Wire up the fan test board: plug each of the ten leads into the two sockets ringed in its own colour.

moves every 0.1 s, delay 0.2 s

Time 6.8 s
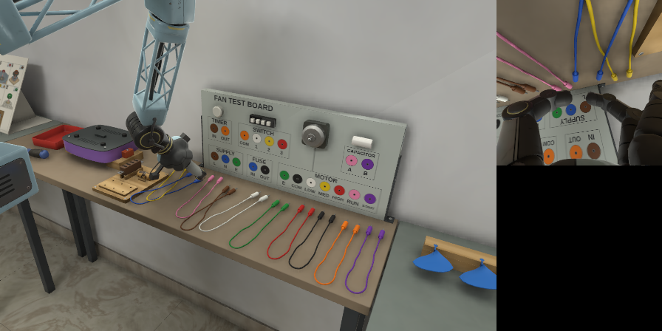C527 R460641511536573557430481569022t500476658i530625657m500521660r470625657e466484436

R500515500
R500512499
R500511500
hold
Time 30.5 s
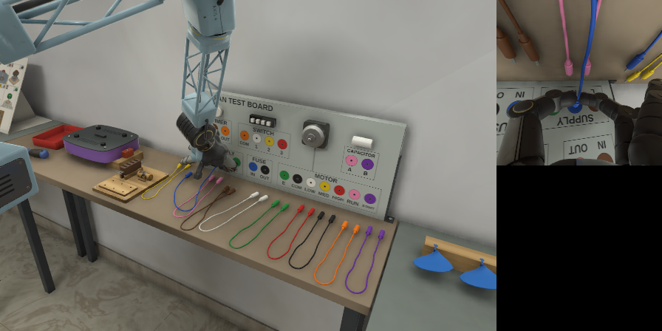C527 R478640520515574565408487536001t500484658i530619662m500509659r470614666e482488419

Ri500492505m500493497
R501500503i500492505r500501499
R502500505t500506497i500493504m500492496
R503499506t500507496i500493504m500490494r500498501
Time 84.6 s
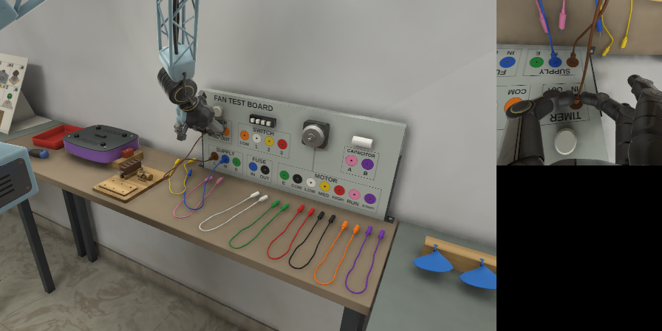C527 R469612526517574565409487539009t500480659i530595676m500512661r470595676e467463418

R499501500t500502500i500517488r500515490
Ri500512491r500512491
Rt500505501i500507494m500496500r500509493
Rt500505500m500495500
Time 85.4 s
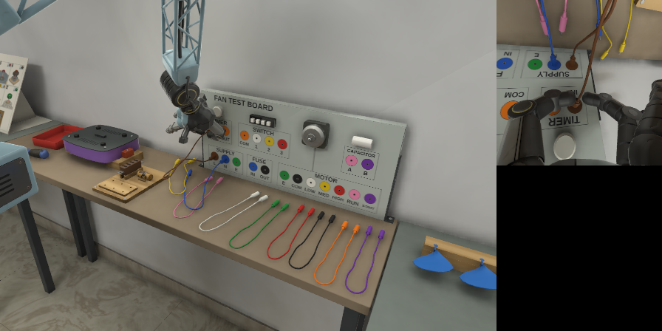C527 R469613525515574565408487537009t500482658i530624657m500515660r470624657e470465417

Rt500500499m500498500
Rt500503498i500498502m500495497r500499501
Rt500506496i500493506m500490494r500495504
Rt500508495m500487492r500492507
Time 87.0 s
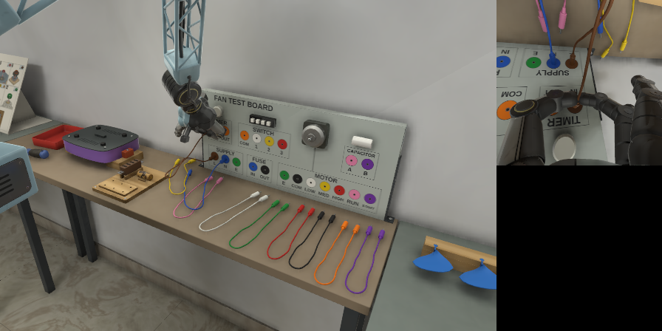C527 R469614527515574565408487537000t500487657i530599675m500508658r470601674e469466419

R506500510i500498501r500499500
Ri500498501r500498501
hold
hold
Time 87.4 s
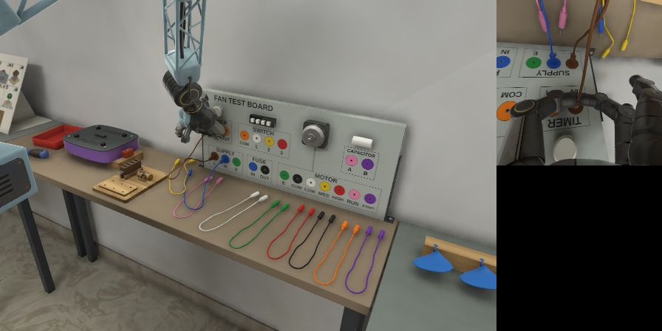C527 R470614528515574565408487537000t500487656i530597676m500508657r470598675e470466419

R504499508t500507497i500502499m500487494r500501499
R503499506t500500499i500514493m500497499r500513493
R502499505t500492502i500521487m500509502r500519489
R502499503t500490503i500524484m500513503r500519488
R500499501t500490503i500516489m500514502r500514490
R499499497t500492502i500509492m500507501r500510491
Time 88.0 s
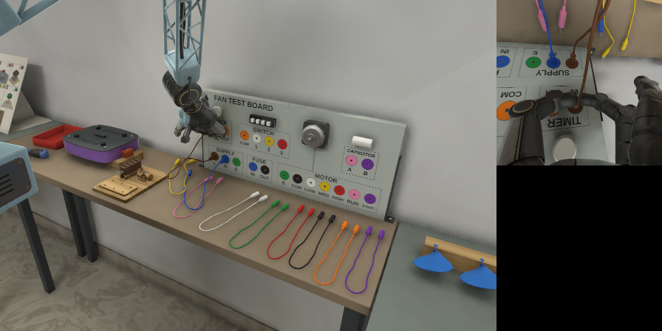C527 R470614528516574565408487537002t500484656i530607670m500510658r470608670e470466419

R498497495t500497500r500507494
R498496493t500500499
R496492490t500501500i500502499
R494488486
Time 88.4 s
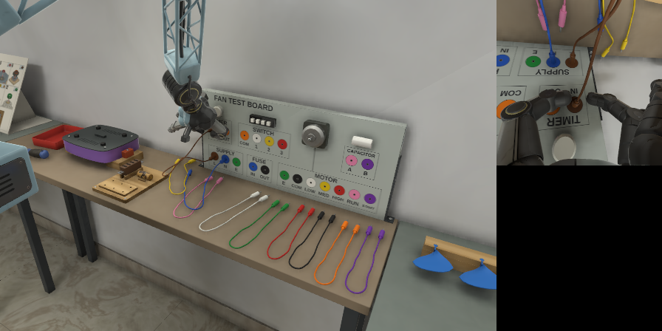C527 R469613527515574565408487536024t500475658i530623658m500522660r470623659e469465419

R490487480
R485489475500499500500e499486483
R481492466498497501500e500484478
R481496458495493502500e499482476
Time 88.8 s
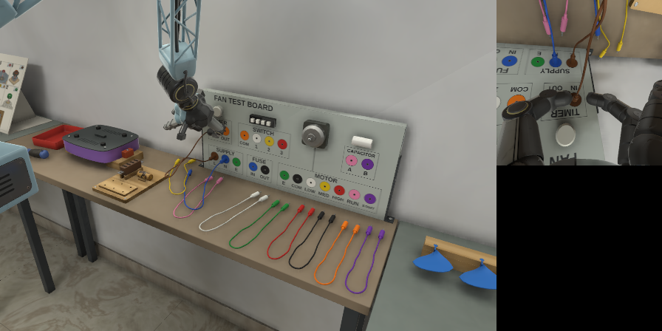C527 R467609522515574565408487537023t500476658i530625656m500522660r470625657e468460415

R485500459491489502500e498483479
R491506466489486503500e498487485
R496509474488485503500e498492491
R498511477489484502500e498496496
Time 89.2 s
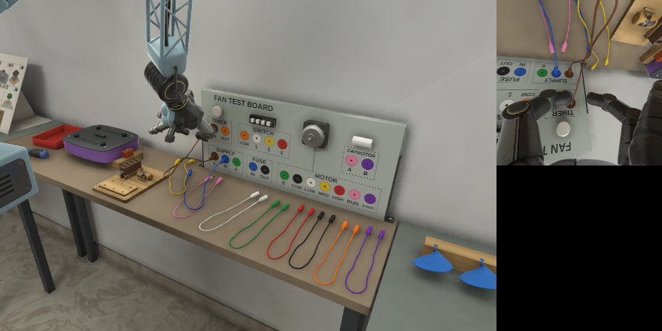C527 R460607506509578562405488529023t500476658i530625657m500522660r470625657e468454406

R499510479490483501500
R501510481490483500500
R501510482490483500500
R500510483490482499500
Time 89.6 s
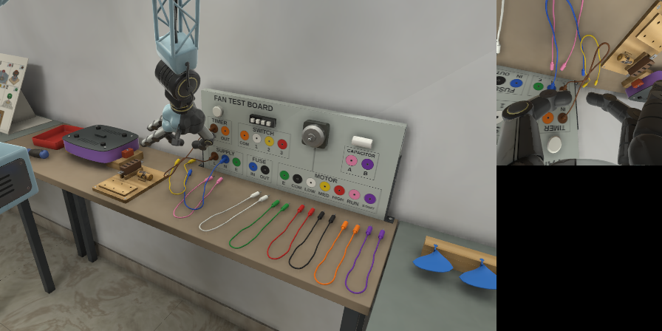C527 R458611496494586550401488509023t500476658i530625657m500522660r470625657e467451403

R500510483491482498500
R500510484491483498500e493501513
R500512484491483498500
R499513485491483497500
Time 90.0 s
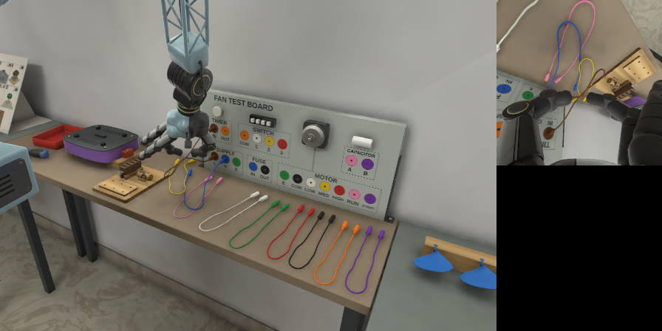C527 R458615488485592536402490485023t500476658i530625657m500522660r470625657e467452404

R500516485492483496500
R500518485493483496500
R499524487493482497500
R499529488493483496500
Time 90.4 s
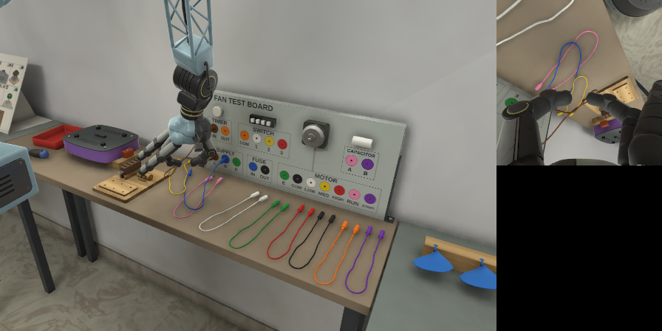C527 R458621481482596521408491463023t500476658i530625657m500522660r470625657e465453410

R499529491494485496500
R499525493496488497500
R500515496498493498500
R500506498499498499500
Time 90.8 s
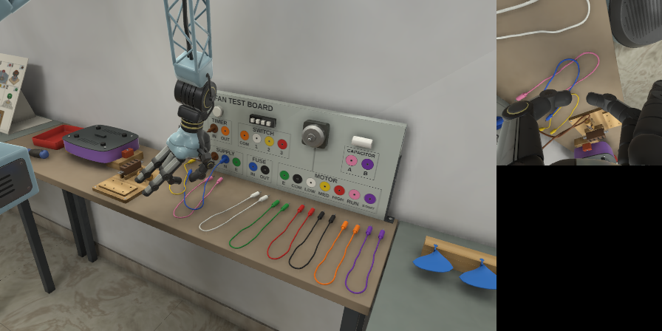C527 R458632476483598508419491442023t500476658i530625657m500522660r470625657e464460419

hold
hold
R499511500
R498521500
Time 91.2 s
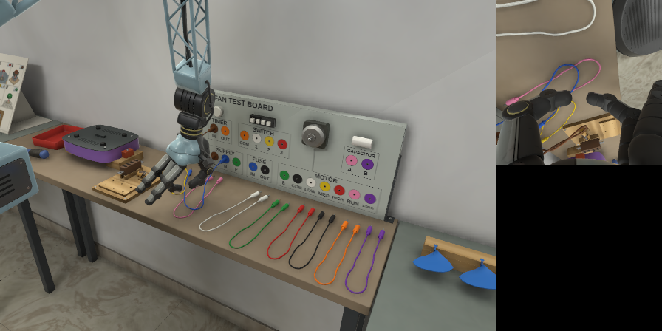C527 R458636475484599505422491438023t500476658i530625657m500522660r470625657e464463422

R498527499
R499524500
R499520499501500499500
R500517500e498511511
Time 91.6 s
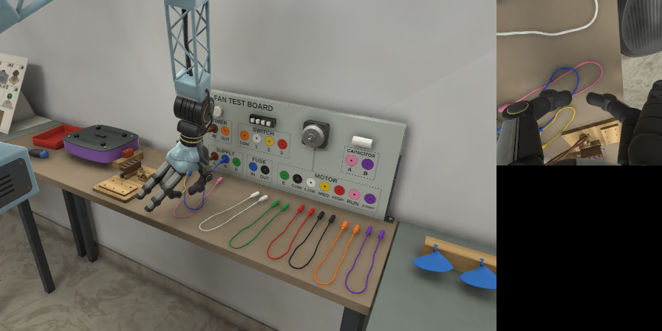C527 R457643475484599505422491438023t500476658i530625657m500522660r470625657e465468425

R500514499
R500511500
R500506500
hold
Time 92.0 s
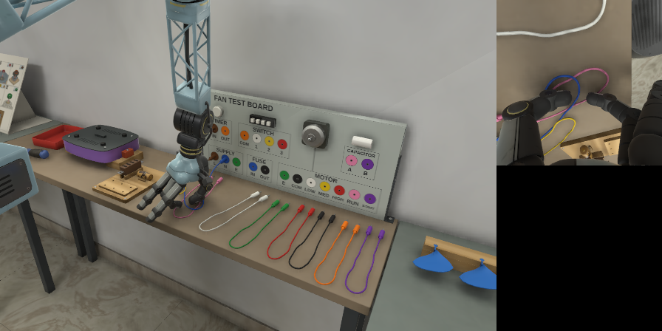C527 R457650475485599505422492438023t500476658i530625657m500522660r470625657e466473429

R499503499
Rt500500501m500498500
Rt500503501m500495500
hold
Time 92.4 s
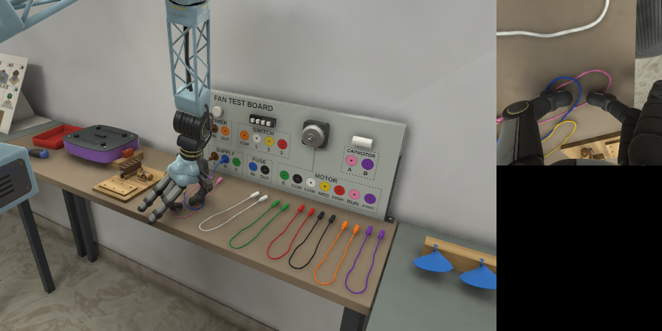C527 R457651475486599506422492438022t500477657i530625657m500522660r470625657e466474430

Rt500503501m500495500
Rt500503501m500495500
Rm500495500
Rt500503501m500495500
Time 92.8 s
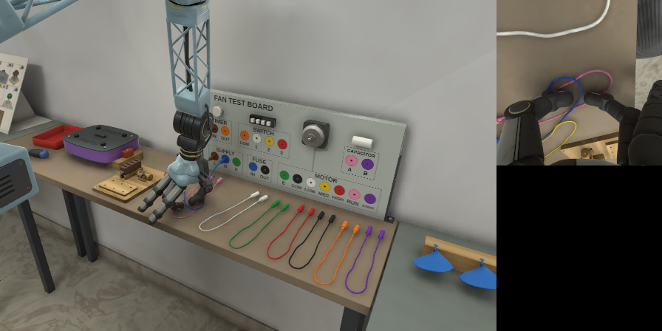C527 R457651475486599506422493438014t500479657i530625657m500517660r470625657e465474430

Rt500503501m500495500
Rt500503501m500495500
Rt500504501m500495500
Rt500504501m500495500
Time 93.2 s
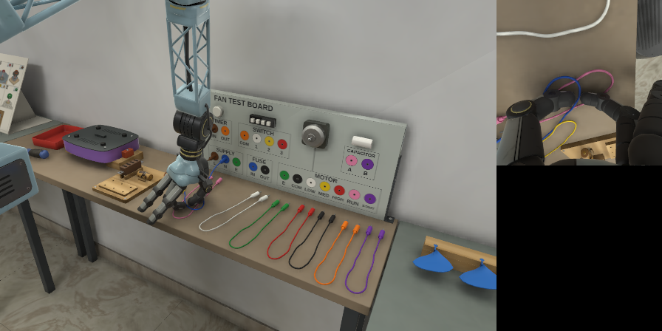C527 R457651475486599506422493438006t500482657i530625657m500511660r470625657e465474430

Rt500504501m500495500
Rt500504501m500495500
Rt500499500m500498499
Rt500507496i500498502m500487492r500498502
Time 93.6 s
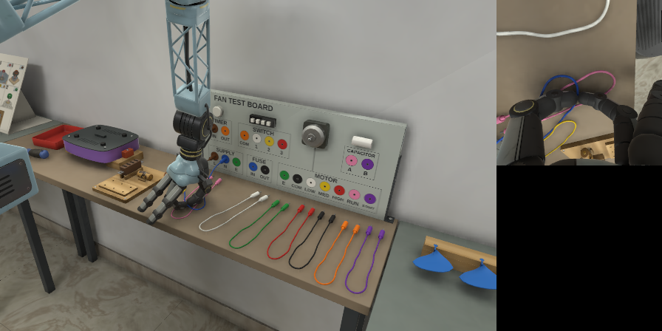C527 R457651475486599506422492438000t500485658i530625657m500507661r470625657e465474430

Rt500514491i500494505m500476483r500494505
R499501499t500520488i500491508m500470476r500491508
R499494499i500492506r500492506
R501488499499499501500i500492506r500492506
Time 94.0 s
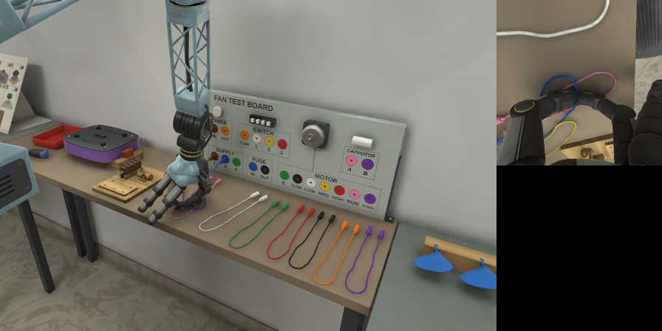C527 R457651475486599506422492438000t500487657i530623659m500504660r470622659e466474430

R508486496499498500500t500517490i500492506m500473479r500492506
R517488492500496500500t500514492i500492505m500476483r500492505
R524493489500494500500t500511494i500492505m500481487r500492505e520499475
R528497487500492500500t500508496i500492505m500485491r500492505e526505472
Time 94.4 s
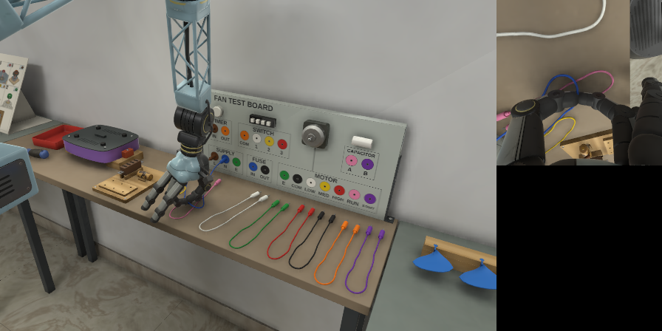C527 R458648474485599505423491437000t500488657i530612667m500505660r470612667e466472428

R529500486500492500500t500511494i500492504m500482488r500492504e526509472
R529502489500493500500t500513493i500495503m500479485r500495502e525511473
R527504491500494500500t500515491i500497501m500476482r500498501
R525506493500495500500t500516489i500497501m500474479r500497501e520514480
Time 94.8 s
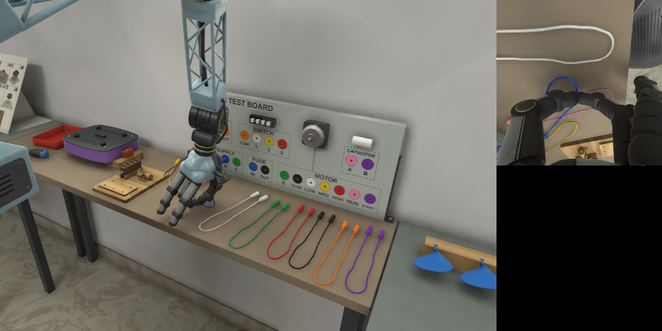C527 R469646469485599503430492430000t500487657i530602673m500505660r470602674e475473418

R521507495500496500500t500518488i500498501m500471477e519516481
R519507496500496500500i500499500m500471476r500498501e515514485
R512505498t500510493i500506497m500482485r500507496
R504501500t500493499i500516491m500506496r500518489
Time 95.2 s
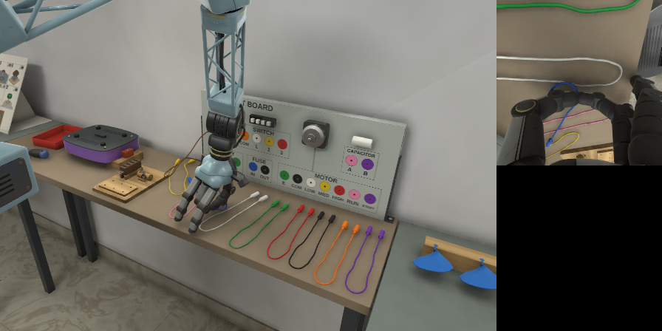C527 R479648466484599502435491424000t500488657i530598675m500505660r470597675e483478409

Rt500481502i500516490m500524500r500520487
Rt500479502i500519486m500527501r500519487
Rt500483502i500511491m500521502r500513490
Rt500492500i500509493m500508500
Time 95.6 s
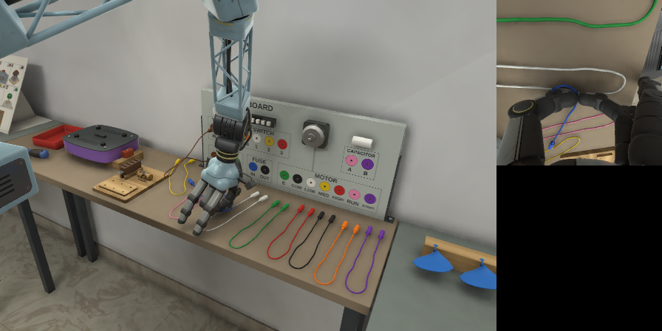C527 R482649466484599502437491423007t500482657i530611668m500512658r470612667e485480407

Rt500498500
Rm500499500
hold
R500499500
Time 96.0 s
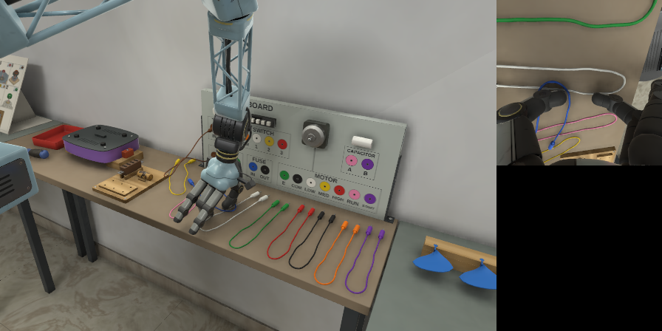C527 R482649466484599502437491423041t500467658i530624657m500531660r470624657e485480407

R500490500
R499480501500501500500t500502500m500499500
R495476507500503500500t500506500m500495500
R491479514500506500500
R485487522500510500500m500495500
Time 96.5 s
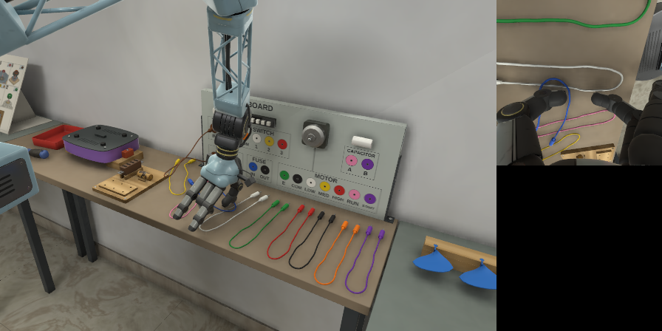C527 R482645466484599502437491423039t500468658i530625657m500530660r470625657e484477406

R482491527500512500500t500503500m500495500
R480495529500513500500
R481495530500514500500t500503499
R481495529500514500500t500500499m500497499r500499501
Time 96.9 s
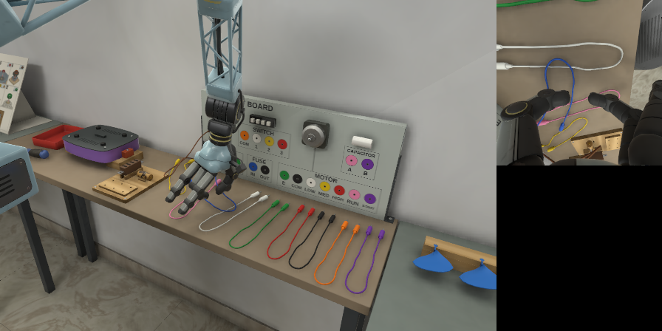C527 R476639474485599504427492432028t500473658i530625657m500524660r470625657e479472410

R481494529501513500500t500505497i500496503m500489495r500495505
R483495526501512500500t500501500i500500499m500500501r500501500
R486496522500510500500t500503499i500499501m500497499r500499501
R492497513500505500500t500500501i500503498m500505502r500502498
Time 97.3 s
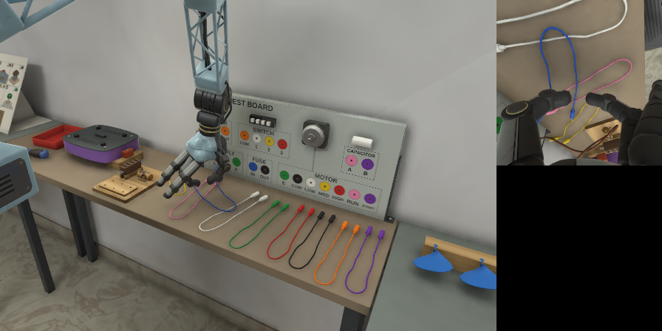C527 R469637486486599507416492447020t500475657i530623658m500519658r470624658e472470420

R496499505
hold
Rm500502501r500503497
R500501500t500502500m500499501r500502498
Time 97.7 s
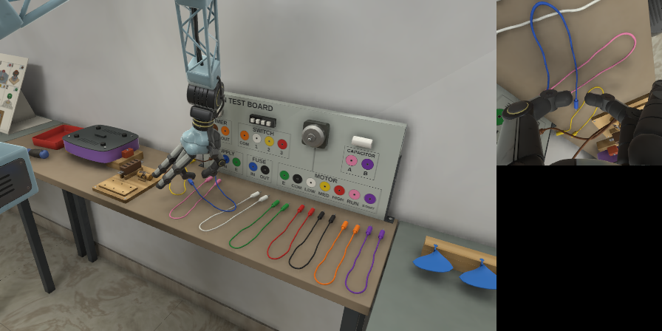C527 R465636492487599508411492455020t500477657i530625657m500520659r470622659e468470424

R500506500500494500500m500498500
R500512501500488500500t500506498i500497503m500492496r500499500
R499517502500484501500t500501500i500499500m500499500r500503497
R499517503500483500500t500503499i500498502m500494498r500502498
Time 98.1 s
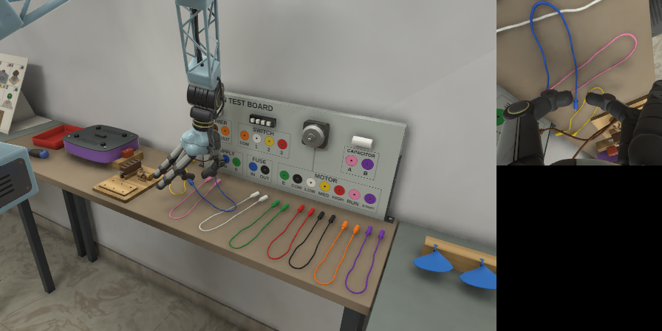C527 R465637492487599508412492452019t500478658i530625657m500520660r470622660e468471424

R499518501500484500500t500499501i500502498m500503502r500505496
R499517502500487500500r500505496
R499517501500491500500
R500515500500495500500i500503497m500501501r500503497
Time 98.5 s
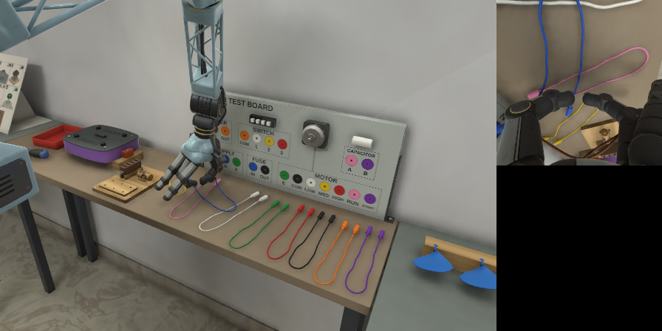C527 R464644493485599504426491434012t500480657i530624658m500516658r470620662e473479425

R500513500
R500512500
R500508500
Rt500499501
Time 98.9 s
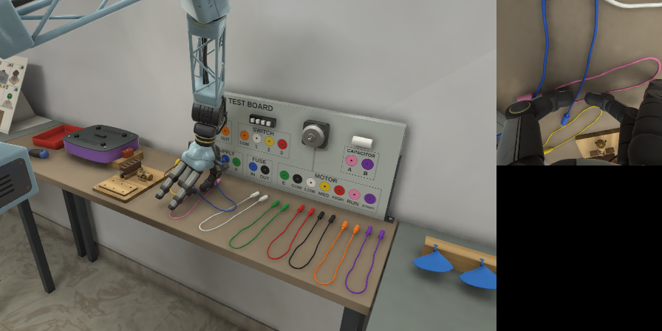C527 R464650493484599503432491427016t500480658i530622660m500519660r470624658e475485427

Rt500502502i500503497m500496500
Rt500503502m500495500
Rm500495500
Rt500503502i500503497m500495500
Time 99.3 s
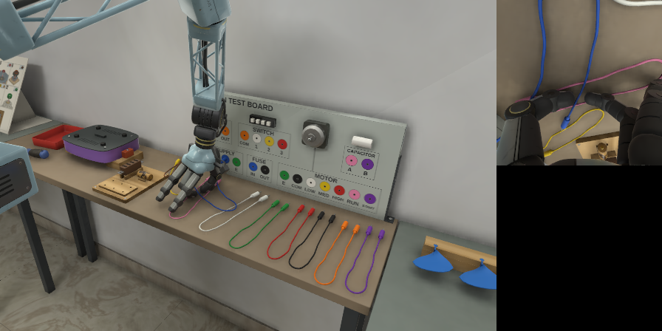C527 R464651493484599503432492427014t500481656i530622659m500518660r470624657e475486428

Rm500495500
Rt500503501m500495500
Rt500503501m500495500
Rt500503501m500495500
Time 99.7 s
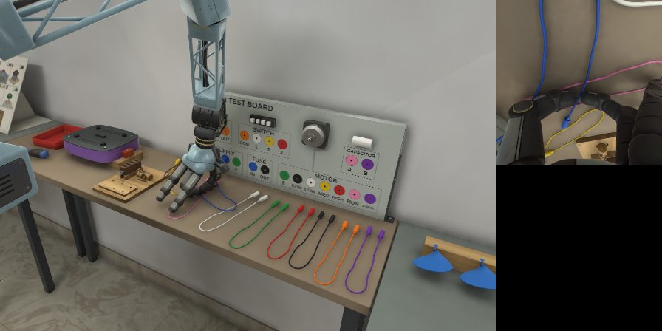C527 R465651493485599503432492427004t500485657i530621660m500512660r470624657e475486428

Rt500503501m500495500
Rt500503501m500495500
Rt500503498i500503497m500493496r500499501
Rt500510494i500500499m500482488r500494505
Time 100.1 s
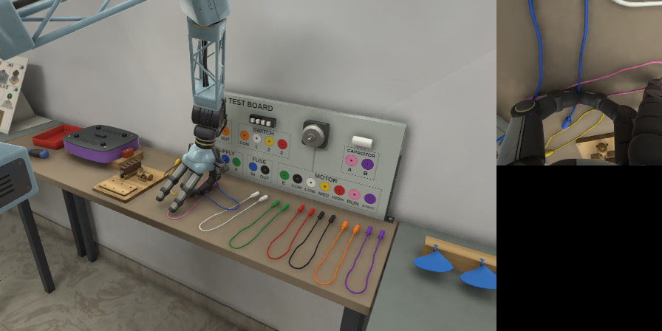C527 R464651493484599503432492427000t500487657i530621660m500508661r470624657e475486428

Rt500517488i500497503m500472478r500493506
Rt500519488i500494504m500469476r500492506
R500498498t500518488i500494504m500470476r500492506
R502491495i500493505r500492506
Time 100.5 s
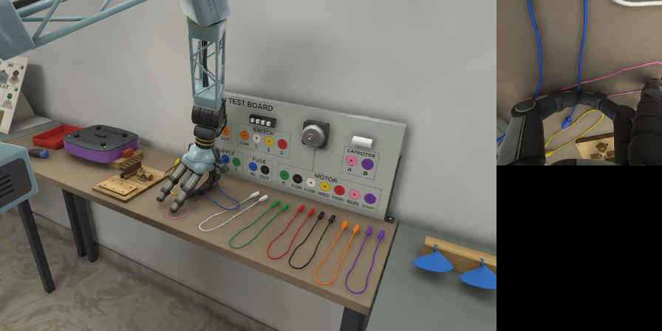C527 R464651493484599503432491427000t500488657i530617663m500507660r470620661e475486428

R503484491t500518488i500492505m500470476r500492505
R502479488t500517489i500492505m500471478r500492505
R499478484t500514491i500492505m500475482r500492505e497476487
R496477479t500511494i500492505m500480487r500492505
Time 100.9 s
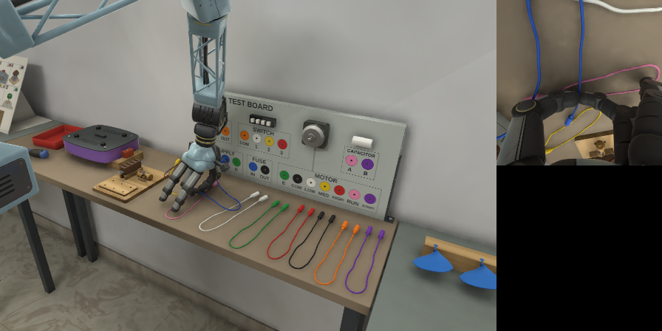C527 R465648491484599503432491427000t500489657i530609669m500507660r470610668e475483425

R490480475t500509495i500492504m500484490r500492504
R484487473500499500500i500497501r500493504
R478495473500498500500i500499500r500495502
R475500474i500499500r500496502
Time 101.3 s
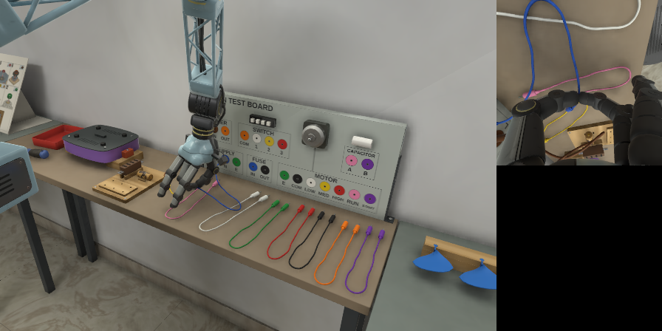C527 R463639483484599503432492427000t500488658i530599675m500507661r470600674e473473420

R477505477499498501500i500497501
R484511481r500499500
R493516486i500498501
R499519490i500499500
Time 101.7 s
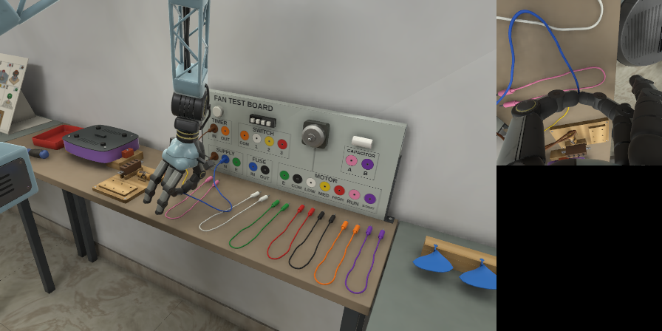C527 R454639473484599503433492426000t500488658i530596676m500507661r470595677e470467419

R503518493500499500500m500483489
R505518495
R504514496t500507495i500503499m500486490r500503499
R502507498t500498498i500514493m500499495r500514493
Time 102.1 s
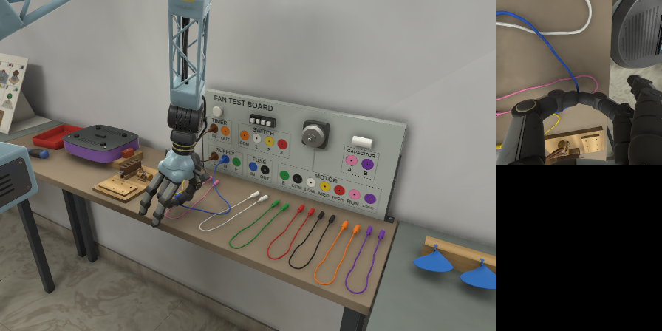C527 R453646468484599502434491425000t500488658i530594676m500507661r470594676e471471421

Rt500487500i500522487m500514498r500521487
R500500500t500484501i500519488m500519499r500523484
Rt500486501i500516489m500518501r500518487
Rt500492501i500511492m500509501
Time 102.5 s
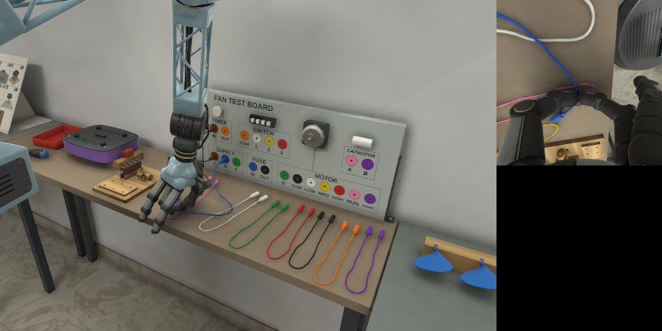C527 R454649467484599502435491425008t500482657i530611667m500513659r470610667e472474422

Rt500497500
hold
Ri500502498
Ri500502498
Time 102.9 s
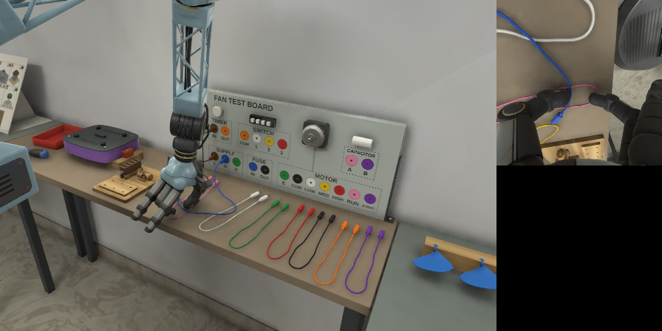C527 R454649467484599502435491425031t500471658i530623658m500526660r470625657e472474422

R500495500
R500487500
R498481501502500502500i500503497
R495480503505500506500
R493484505507499510500t500504500i500502498m500497500e529506459
